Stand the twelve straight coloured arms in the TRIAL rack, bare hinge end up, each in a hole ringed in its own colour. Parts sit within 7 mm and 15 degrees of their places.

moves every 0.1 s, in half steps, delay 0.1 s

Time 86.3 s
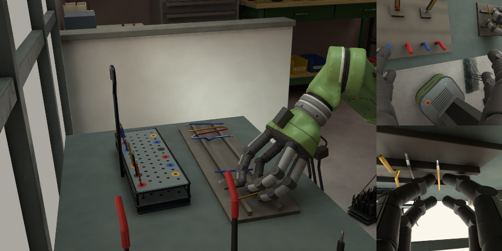C521 R526585400436571470543500409006t518489646i518511647m482511647r482489646e619574464 L573559337452581533494459591126t518574647i518426647m482426647r482574647e651551359

Rt500504500i500495500m500495500r500505500
Rt500504500i500495500m500496500r500505500
Rt500501500i500497499m500497499r500502499
Rt500501499i500496498m500497498r500503498
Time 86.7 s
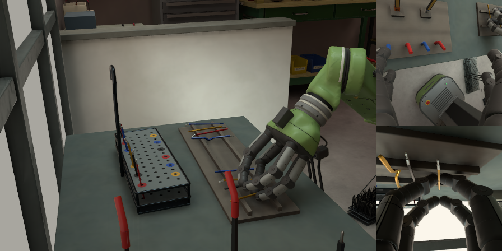C521 R526585400436571470543500409000t518492647i518508648m482507647r482493647e619574464 L573559337452581533494459591126t518574647i518426647m482426647r482574647e651551359

Ri500496497
Rt500504498i500494498m500495498r500505498
R501498501i500495499
R500490503496506499500
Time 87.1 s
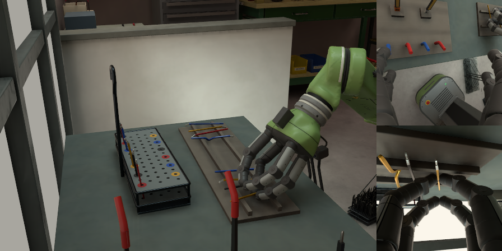C521 R526585400436571470543500409000t518492646i518507647m482506646r482494646e619574464 L573559337452581533494459591126t518574647i518426647m482426647r482574647e651551359

R499478504490512496500
R492462509481520491500
R483452512471532487500
R474450519454554479500
